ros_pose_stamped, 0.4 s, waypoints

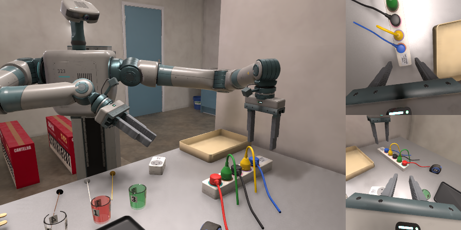R 502 357 160, 19 82 -55, 97 -23 0, 41. L 401 751 112, -3 4 -100, -80 -60 0, 80. Camera 1252 425 438, -97 1 -26, 1 100 0
right_pose: {position: {x: 0.5024, y: 0.3572, z: 0.1600}, orientation: {x: -0.690, y: -0.545, z: -0.373, w: 0.296}}
right_gripper: {position: 0.0407}
left_pose: {position: {x: 0.4014, y: 0.7513, z: 0.1124}, orientation: {x: -0.894, y: 0.447, z: 0.022, w: 0.011}}
left_gripper: {position: 0.0798}

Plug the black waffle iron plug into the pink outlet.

finished: true
